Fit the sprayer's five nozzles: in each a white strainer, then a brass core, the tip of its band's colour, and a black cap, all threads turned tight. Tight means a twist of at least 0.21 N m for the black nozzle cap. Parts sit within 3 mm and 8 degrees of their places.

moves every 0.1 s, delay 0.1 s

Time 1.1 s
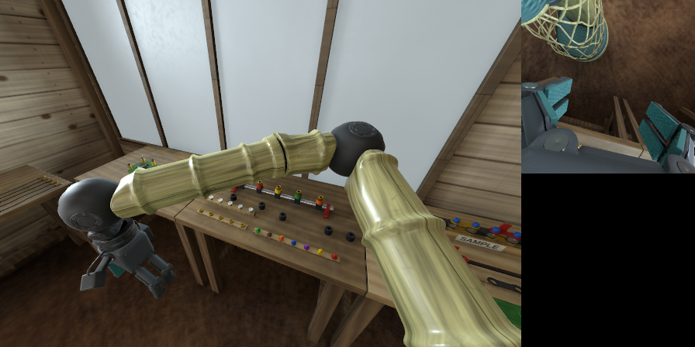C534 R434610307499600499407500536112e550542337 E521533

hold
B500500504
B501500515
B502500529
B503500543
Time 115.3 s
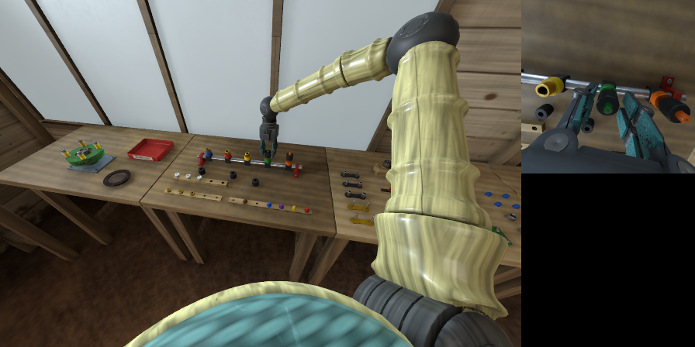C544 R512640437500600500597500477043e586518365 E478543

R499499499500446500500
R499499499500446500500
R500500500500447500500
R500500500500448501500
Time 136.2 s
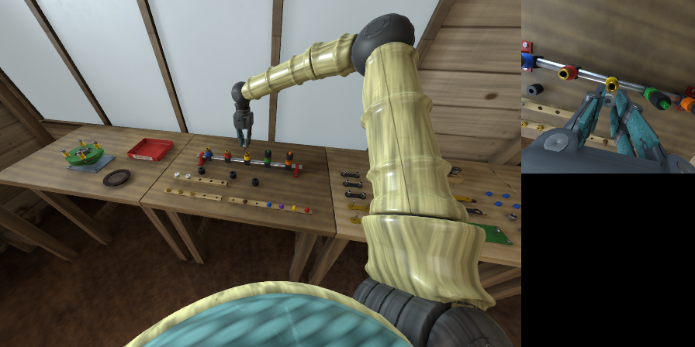C544 R484627441499600499598500480019e568519370 E478543

R502502501500498500500
R500500500500499500500
hold
R499500499
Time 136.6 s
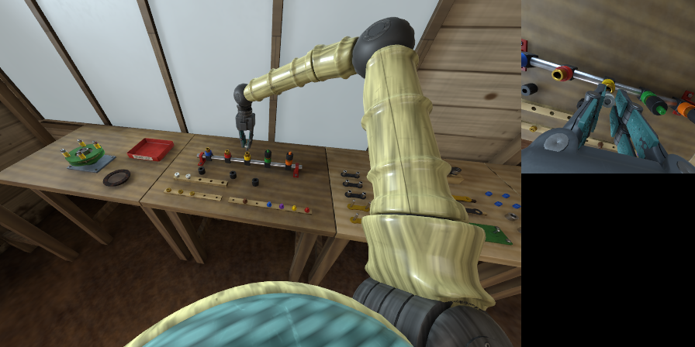C544 R485629442500600500598500483019e569520370 E478543

hold
hold
R500500500
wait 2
R500503500
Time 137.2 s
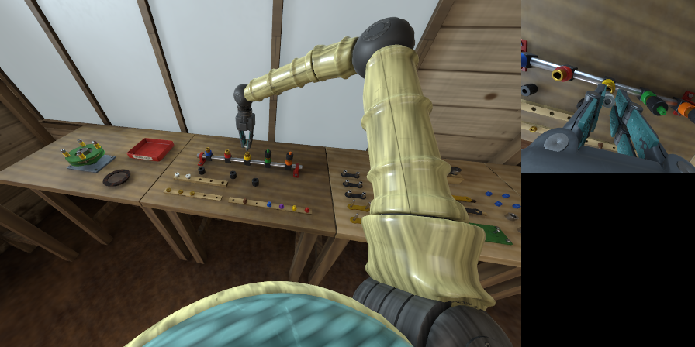C544 R485629442500600500598500483019e569520370 E478543

R500507501
R500511501
R500513500
R500513500
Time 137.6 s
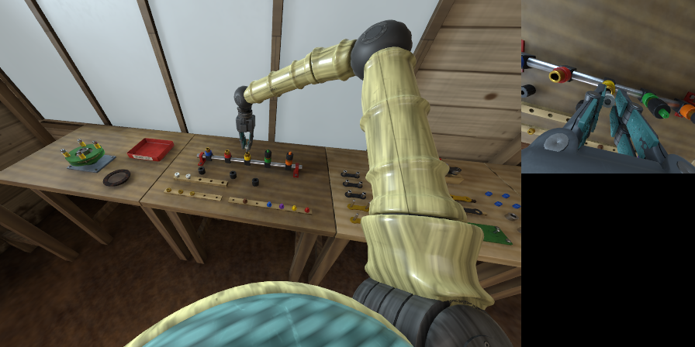C544 R485632442500600500598500483019e569521371 E478543

R499513500
R499512500
R500510500
R500507500
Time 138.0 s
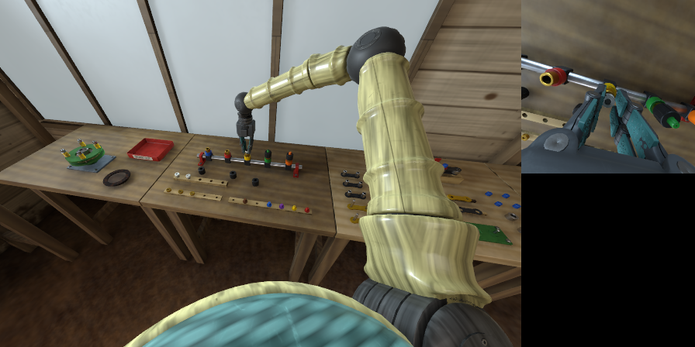C544 R485638442500600500598500483019e568524373 E478543

R500504499
hold
hold
R500500500500501500525
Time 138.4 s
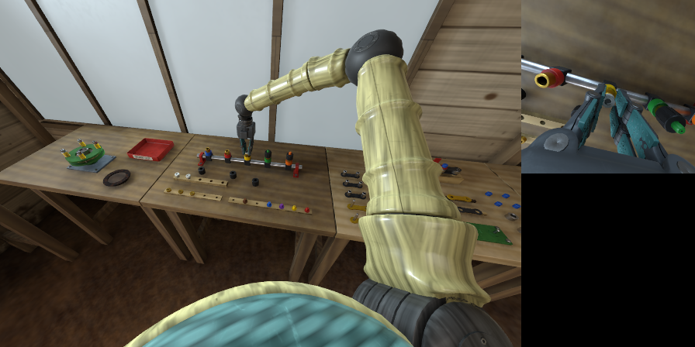C544 R485640442500600500598500483019e568525373 E478543

R500499500
hold
R499498499
R499494499
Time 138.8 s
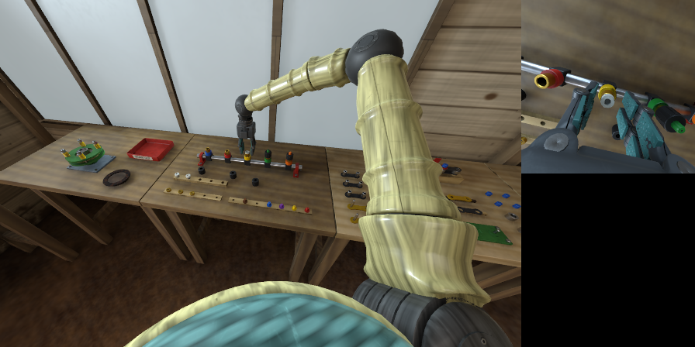C544 R486640442500600500598500482044e568525373 E478543

R498489498
R489485490
R478484481
R468487472
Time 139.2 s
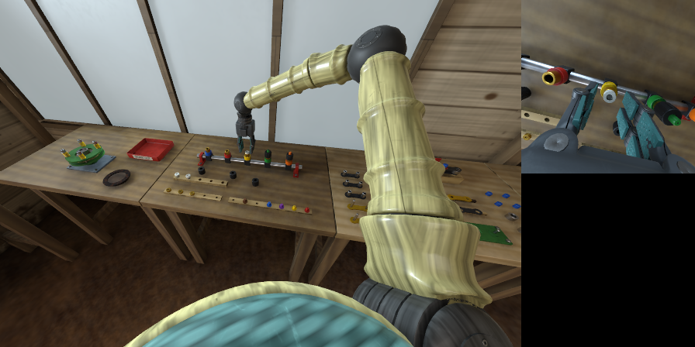C544 R483636440499600500598501482044e567522372 E478543

R462492467
R459499465
R459503466
R460506466
